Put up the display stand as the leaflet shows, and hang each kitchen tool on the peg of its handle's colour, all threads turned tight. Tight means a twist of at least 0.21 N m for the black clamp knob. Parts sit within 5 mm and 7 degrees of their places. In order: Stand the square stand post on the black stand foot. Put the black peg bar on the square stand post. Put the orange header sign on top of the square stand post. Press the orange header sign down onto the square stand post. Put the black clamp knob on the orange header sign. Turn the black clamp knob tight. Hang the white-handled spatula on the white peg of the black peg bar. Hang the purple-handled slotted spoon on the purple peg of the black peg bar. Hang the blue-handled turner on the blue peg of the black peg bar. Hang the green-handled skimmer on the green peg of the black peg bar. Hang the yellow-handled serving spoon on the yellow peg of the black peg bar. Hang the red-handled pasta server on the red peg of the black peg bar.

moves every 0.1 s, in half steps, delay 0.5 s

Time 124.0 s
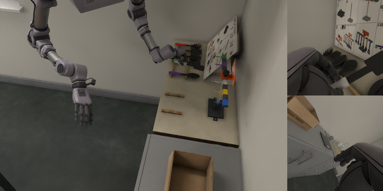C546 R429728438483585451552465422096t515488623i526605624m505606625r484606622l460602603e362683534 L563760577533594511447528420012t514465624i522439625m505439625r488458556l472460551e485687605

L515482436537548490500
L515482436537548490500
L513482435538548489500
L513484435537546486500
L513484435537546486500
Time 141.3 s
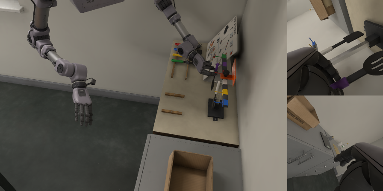C546 R429728438483585451552465422096t515488623i526605624m505606625r484606622l460602603e362683534 L599736527596520479521500598012t515466624i522440625m505440625r488457556l472460551e527675616

hold
L498502499
L498504499t505471487i499518493m500514493
Lt502490497i499506498m500505498
Lt500501500i500499500m500499500
hold
Li500499500m500499500
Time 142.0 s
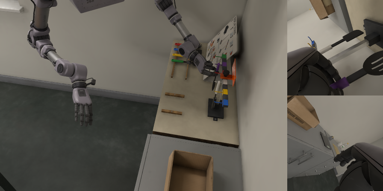C546 R429728438483585451552465422096t515488623i526605624m505606625r484606622l460602603e362683534 L600736527596520479521500598012t515466624i522440625m505440625r488457556l472460551e527675616

Lt500500499m500499500
Lt500502500i500497500m500497500
Lt500506500i501495500m500494500r500501503l500501502
Lm500495500r500502506l501502505
Lt500503500m500498500r500503507l501502506
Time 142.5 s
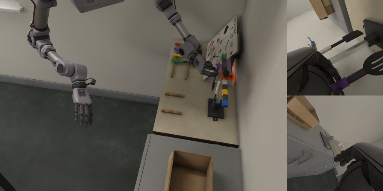C546 R429728438483585451552465422096t515488623i526605624m505606625r484606622l460602603e362683534 L600736527596520479521500598016t515469624i522438626m505438625r488457556l472460551e527675615

Lt500501500r500501506l500501505
L494498501t500502500i500498499m500498500r500500504l500500504
L486498503
L474496507i500498500r500500502
L462494511497500501500
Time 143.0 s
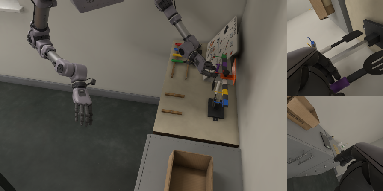C546 R429728438483585451552465422096t515488623i526605624m505606625r484606622l460602603e362683534 L600736527596520479521500598027t515474624i522432626m505432625r489460561l473462555e527675615

L458494521491494506500
L461498535485486512500
L468504551476476518500
L477508561469470523500t500501500
L483510567463464524500
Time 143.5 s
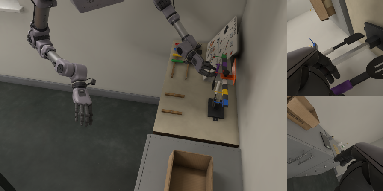C546 R429728438483585451552465422096t515488623i526605624m505606625r484606622l460602603e362683534 L594735528596520479521501598031t515476624i523430625m505430625r489460566l473462559e524674618

L488512575461458527500
L486514577461458527500
L486514577459456526500
L488512575461456525500
L488512575462454523500
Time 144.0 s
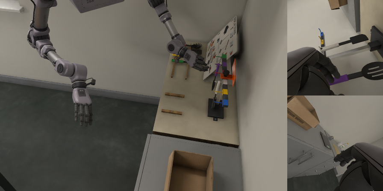C546 R429728438483585451552465422096t515488623i526605624m505606625r484606622l460602603e362683534 L586736543594535495495526596031t515476624i523430626m505430625r489460566l473462559e514673625

L488514578462454523500
L486514577463454521500
L486514577461452520500
L486516577461452520500
L486516577462452518500
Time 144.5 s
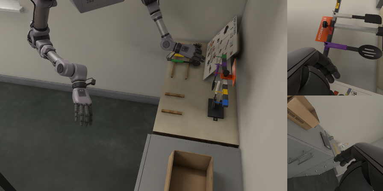C546 R429728438483585451552465422096t515488623i526605624m505606625r484606622l460602603e362683534 L582741565580559514450552569032t515477624i523430626m505430625r489460566l473462559e503672630

L488516578462452518500
L486518577465452518500
L486518577465450518500
L486518577466448516500
L485520576467448514500
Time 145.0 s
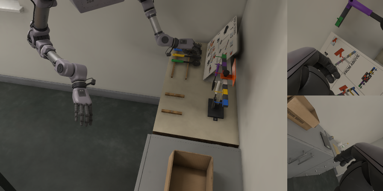C546 R429728438483585451552465422096t515488623i526605624m505606625r484606622l460602603e362683534 L578746587558580518418555518032t515477624i523430626m505430625r489460566l473462559e497668634

L486522574467448514500
L486522574470448514500
L484524573471444515500
L485526569474444514500
L486528567478442512500
